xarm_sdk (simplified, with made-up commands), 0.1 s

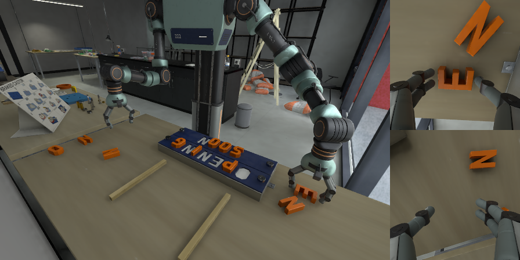R 436 -206 106, 0 -1 -100, 88 -47 0, 77, tips 0 -47 145, 12 47 146, -12 47 147. L 371 608 26, 1 1 -100, -13 -99 -1, 75, tips 0 46 145, 12 -46 147, -12 -46 146. Base. Camera 944 471 479, -78 -42 -46, -48 88 3
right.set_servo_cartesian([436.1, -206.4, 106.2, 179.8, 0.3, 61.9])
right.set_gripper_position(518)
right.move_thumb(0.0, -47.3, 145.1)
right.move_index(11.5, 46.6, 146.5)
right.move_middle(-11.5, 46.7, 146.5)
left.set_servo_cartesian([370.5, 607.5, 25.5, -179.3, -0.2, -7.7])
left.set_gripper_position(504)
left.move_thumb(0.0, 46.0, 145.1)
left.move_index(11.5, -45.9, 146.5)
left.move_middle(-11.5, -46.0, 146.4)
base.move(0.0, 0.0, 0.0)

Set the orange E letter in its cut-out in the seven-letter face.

right.set_servo_cartesian([436.2, -206.5, 106.3, 179.8, 0.3, 61.9])
right.set_gripper_position(522)
right.move_index(11.5, 46.5, 146.5)
right.move_middle(-11.5, 47.7, 146.5)
left.set_servo_cartesian([370.5, 607.5, 25.6, -179.3, -0.3, -7.7])
left.set_gripper_position(449)
left.move_thumb(0.0, 41.2, 145.1)
left.move_index(11.5, -41.0, 146.5)
left.move_middle(-11.5, -41.1, 146.4)
